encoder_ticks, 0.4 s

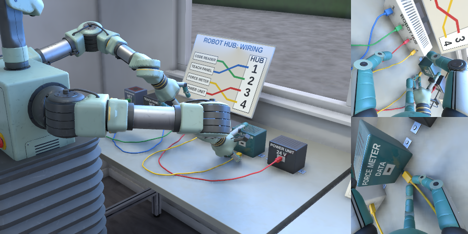R joints 87 42 -116 90 -162 46 72, 691 -260 20, 74 5 -67, -67 -5 -74, 82, tips 0 -117 122, 13 7 147, -13 8 147. L joints 106 4 -109 95 -145 88 74, 612 -48 179, 68 1 -74, 74 0 68, 84, tips 0 50 147, 43 -25 146, -43 -25 146. Torso joints 369. Base. Camera -387 -1049 692, 65 67 -37, 72 -70 0
3033,2521,732,3072,202,2570,2873,82,0,-117,122,13,7,147,-13,8,147,3258,2094,804,3123,398,3045,2887,84,0,50,147,43,-25,146,-43,-25,146,369,0,0,2048

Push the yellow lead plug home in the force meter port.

3024,2519,735,3066,196,2567,2875,85,0,-116,123,14,10,147,-14,10,146,3258,2095,804,3123,398,3044,2886,84,0,49,147,43,-25,146,-43,-24,146,369,0,0,2048
